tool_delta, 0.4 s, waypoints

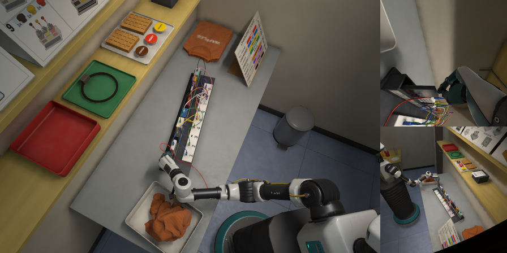R -84 1186 426, 14 63 77, -91 -23 35, 0, tips 10 49 120, 21 45 123, 7 44 69, -10 41 62, -21 40 56. Base. Camera 1352, 2 89 45, 100 -2 0

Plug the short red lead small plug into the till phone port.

R504500487t502498501i501503501m500500499r500500499l500500499 B500500500
